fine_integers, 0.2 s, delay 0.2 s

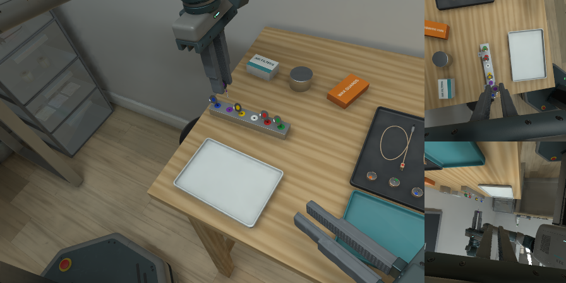R 647 -131 150, -41 90 -16, -91 -42 0, 14. L 612 197 121, 4 -11 -99, -72 -69 5, 21. Camera 538 -269 572, 3 59 -81, 96 -25 -15
64705,-13101,14966,-16646,10655,14118,1378,61179,19748,12117,28097,-11986,1172,2055

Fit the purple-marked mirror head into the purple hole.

64894,-13504,14979,-17074,10852,13800,1378,61588,21261,6845,28980,-12123,-139,19
